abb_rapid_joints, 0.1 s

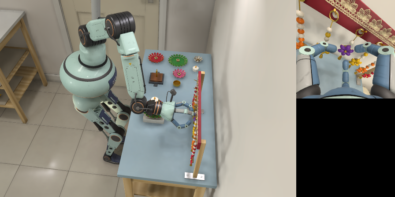R joints 47 44 105 -56 -68 115, 550 -352 189, 98 6 -19, 6 -100 0, 48, tips 0 -32 133, 28 16 133, -27 16 133. Torso joints 273. Base. Camera 507 -1154 1145, -14 67 -73, 98 19 -1
MoveAbsJ [47.3,44.2,104.7,-56.0,-68.4,114.7], vmax, fine, tool0;
g_MoveTo 47.8;
Set_thumb [0.0,-32.1,133.0];
Set_index [27.7,16.0,132.5];
Set_middle [-27.4,15.8,133.2];
Set_torso [272.9];
Set_base [0.0,0.0,0.0];

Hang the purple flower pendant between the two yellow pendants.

MoveAbsJ [47.4,44.1,105.1,-56.1,-68.6,114.4], vmax, fine, tool0;
g_MoveTo 47.7;
Set_thumb [0.0,-32.0,133.1];
Set_index [27.5,15.5,132.9];
Set_middle [-27.4,16.1,133.0];
